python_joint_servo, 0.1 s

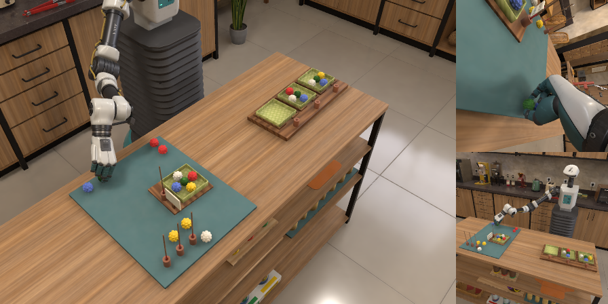R joints 39 43 62 15 -63 -8, 534 -677 29, -12 -40 -91, 96 -29 0, 11, tips 15 27 125, 15 63 126, 6 44 74, -10 40 65, -21 39 59. Torso joints 256. Base. Camera 1503 -1061 1095, -50 50 -71, 71 70 0
arm.servo_j([0.688, 0.758, 1.090, 0.266, -1.094, -0.134])
arm.gripper.move(0.011)
arm.move_thumb(0.015, 0.027, 0.125)
arm.move_index(0.015, 0.063, 0.126)
arm.move_middle(0.006, 0.044, 0.074)
arm.move_ring(-0.010, 0.040, 0.065)
arm.move_little(-0.021, 0.039, 0.059)
torso.move(0.256)
base.move(0.000, 0.000, 0.000)

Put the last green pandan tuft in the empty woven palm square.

arm.servo_j([0.687, 0.759, 1.092, 0.267, -1.095, -0.134])
arm.gripper.move(0.000)
arm.move_thumb(0.016, 0.036, 0.123)
arm.move_index(0.017, 0.056, 0.123)
arm.move_middle(0.006, 0.043, 0.071)
arm.move_ring(-0.010, 0.040, 0.063)
arm.move_little(-0.021, 0.039, 0.056)
